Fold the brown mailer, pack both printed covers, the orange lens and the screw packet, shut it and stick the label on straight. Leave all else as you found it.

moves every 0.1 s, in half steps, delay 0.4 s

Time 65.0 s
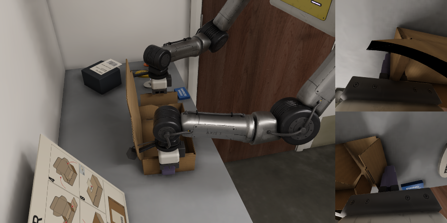C538 R491663477500600500488500599000e546626536 L499668394500600500489500599009e581621396

R504460472500500500540
R503462470500500500540
R505470466498500501540
R505486462498500501540
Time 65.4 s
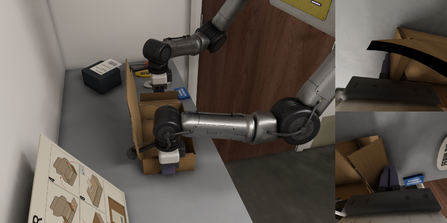C538 R491656473500600500488500599002e544625533 L499668394500600500489500599009e581621395

R506504456500500500540
R506518456500500500538
R506526464500500500525
R505536474
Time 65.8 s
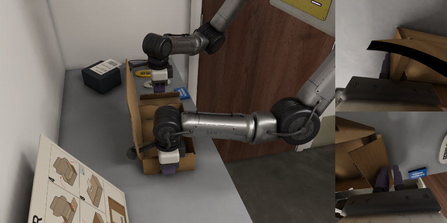C538 R492648466500600500489500599019e541624527 L499668394500600500488500599009e581622396

R503542482
R503544493500500500492
R501542502500500500484
R501536509
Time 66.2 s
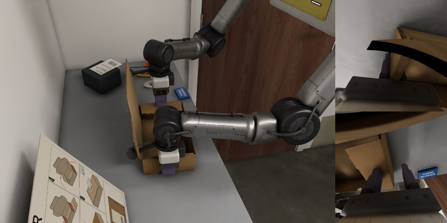C538 R493651457500600500489500599055e541624520 L499668394500600500488500599009e581621396

R500528514
R501518513
hold
hold
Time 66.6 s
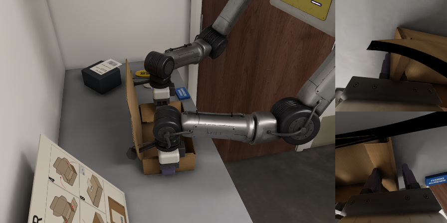C538 R493660454500600500489500599047e543625518 L499668394500600500488500599009e581622396

R501502502502500499460
R501502502502500499460
R501500502500500500460
hold
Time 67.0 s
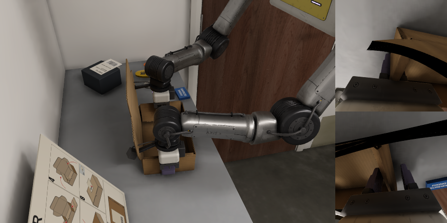C538 R493663456500600500489500599046e544625520 L499668394500600500489500599009e581622396

hold
R499502506503500501462
hold
hold
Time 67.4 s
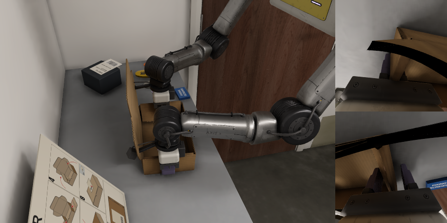C538 R493663456500600499489501599043e544625520 L499668394500600500489500599009e581622396

hold
R501498497500500500500
hold
hold
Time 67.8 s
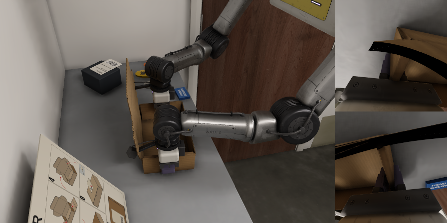C538 R493664457500600500489500599013e544625520 L499668395500600500489500599009e581622396

hold
R502510499500500500508
R502520499
R502530499
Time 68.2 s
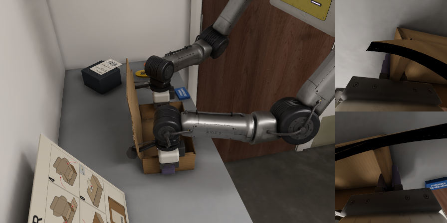C538 R493664457500600500489500599009e544625520 L499668395500600500489500599009e581622396

R502540499
R502546499
R504540500
R507534500
